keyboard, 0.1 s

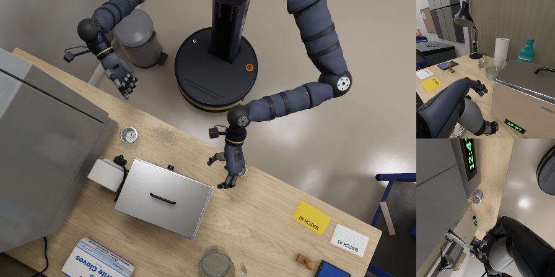R -260 908 262, 50 -20 -84, 16 98 -14, 0, tips 21 44 81, 18 48 125, 6 44 74, -10 40 66, -22 39 60. L 30 975 11, -52 77 -36, -45 10 89, 68, tips 15 -5 124, 23 -88 125, 6 -88 125, -10 -40 66, -22 -39 59. Camera 1112, 0 99 13, 100 0 0

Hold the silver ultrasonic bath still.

R> d6 f12 s13 i4 e4 l7 L> a2 r3 s13 i1 e2 j1
